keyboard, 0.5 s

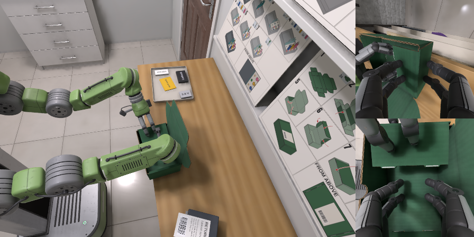R -48 836 422, -13 90 41, 95 0 31, 43, tips 18 -30 147, 18 30 147, -18 30 147, -18 -30 146. L -97 800 515, 33 83 -44, -26 53 81, 49, tips 18 32 146, 18 -33 146, -18 -27 145, -18 27 146. Base. Camera 862, 3 81 59, 100 -4 0

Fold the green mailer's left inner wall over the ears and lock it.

R> d3 r11 w1 x1 middle 0 2 1 L> d1 f3 s1 i4 j2 x3
